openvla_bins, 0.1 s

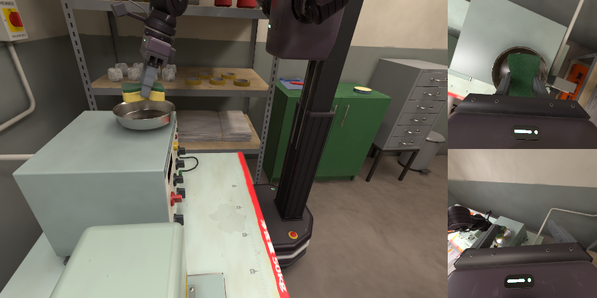R -145 -555 662, -71 62 -34, -63 -33 70, 110. L -196 -148 551, -38 86 35, -39 -49 78, 43. Camera 503, 5 -86 -51

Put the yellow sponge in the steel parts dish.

128 128 128 128 128 128 255 128 128 128 128 128 128 96
